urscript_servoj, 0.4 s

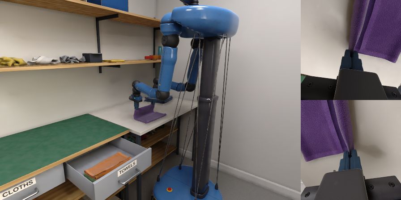R joints -12 1 101 4 -93 -75, 461 -120 902, 13 10 -99, 99 -5 12, 5. L joints -12 3 98 5 -93 -80, 472 109 903, 12 -11 -99, -99 4 -12, 5. Torso joints 796. Base. Camera -557 1258 1383, 59 -77 -25, -79 -61 1
servoj([-0.2053, 0.0092, 1.7554, 0.0735, -1.6166, -1.3173]) # right
rq_move(240) # right
servoj([-0.2173, 0.0518, 1.7095, 0.0859, -1.6212, -1.3912]) # left
rq_move(241) # left
set_torso([0.796])
set_base([0.000, 0.000, 0.0000])

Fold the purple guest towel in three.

servoj([-0.2611, -0.1381, 1.8956, 0.0402, -1.5712, -1.2694]) # right
rq_move(236) # right
servoj([-0.2601, -0.1057, 1.8646, 0.0549, -1.5709, -1.3569]) # left
rq_move(237) # left
set_base([0.000, 0.000, -0.0002])
